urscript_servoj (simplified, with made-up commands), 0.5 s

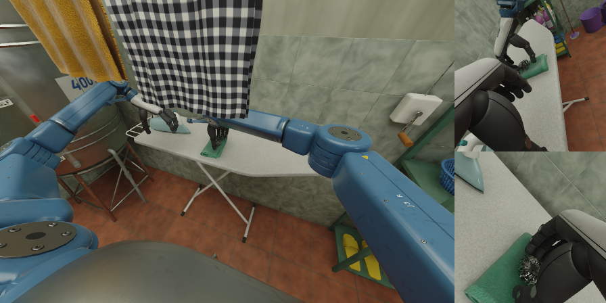R joints 86 -13 -93 64 -126 67 -115, 764 364 920, -1 1 -100, 94 34 0, 66, tips 21 23 177, 30 110 178, 6 110 178, -18 111 173, -39 114 155. L joints 45 72 -29 76 114 -91 -70, 656 632 1001, 2 -9 -100, -35 93 -9, 122, tips 21 5 176, 30 -138 178, 5 -138 178, -18 -139 173, -39 -138 151. Torso joints 338. Camera 137 38 1460, 70 28 -66, 37 -93 0
right: servoj([1.4991, -0.2224, -1.6291, 1.1162, -2.1935, 1.1733, -1.9988])
right: rq_move(132)
right: set_thumb([0.021, 0.023, 0.177])
right: set_index([0.030, 0.110, 0.178])
right: set_middle([0.006, 0.110, 0.178])
right: set_ring([-0.018, 0.111, 0.173])
right: set_little([-0.039, 0.114, 0.155])
left: servoj([0.7889, 1.2645, -0.4993, 1.3184, 1.9816, -1.5834, -1.2154])
left: rq_move(27)
left: set_thumb([0.021, 0.005, 0.176])
left: set_index([0.030, -0.138, 0.178])
left: set_middle([0.005, -0.138, 0.178])
left: set_ring([-0.018, -0.139, 0.173])
left: set_little([-0.039, -0.138, 0.151])
set_torso([0.338])

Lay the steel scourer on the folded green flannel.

right: servoj([1.5716, -0.1388, -1.5872, 1.2361, -2.1383, 1.2070, -2.0349])
right: rq_move(125)
right: set_thumb([0.021, 0.021, 0.177])
right: set_index([0.030, 0.112, 0.178])
right: set_middle([0.006, 0.112, 0.178])
right: set_ring([-0.018, 0.113, 0.173])
right: set_little([-0.039, 0.116, 0.155])
left: servoj([0.7900, 1.2641, -0.4996, 1.3203, 1.9805, -1.5834, -1.2130])
left: rq_move(28)
left: set_middle([0.006, -0.138, 0.178])
left: set_little([-0.039, -0.139, 0.150])
